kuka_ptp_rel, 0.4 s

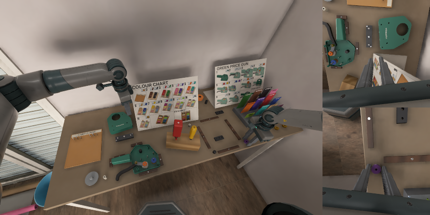R joints 73 71 -114 92 -99 51 -65, 479 -550 15, 0 0 -100, 100 3 0, 32. L joints 80 33 -90 100 81 -86 0, 605 146 200, 0 0 -100, 92 38 0, 18. Torso joints 900. Base. Camera 134 -7 763, 65 -4 -76, -6 -100 0

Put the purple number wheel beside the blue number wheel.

R: PTP_REL {A1 1.33, A2 1.11, A3 0.45, A4 1.55, A5 -0.02, A6 1.74, A7 0.10}
R: GRIP(0.0)
